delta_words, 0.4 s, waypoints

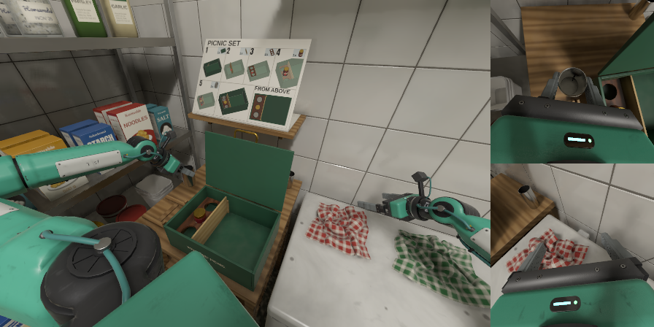R 467 485 468, -28 57 77, 94 0 34, 110. L -236 449 597, 45 77 45, 71 0 -70, 48. Base. Head 46 34. Camera 609, 0 57 82, 100 0 0

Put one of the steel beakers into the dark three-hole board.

R right 0 L right 10 up 20 near 41 ccw 4 close 4 B500500500
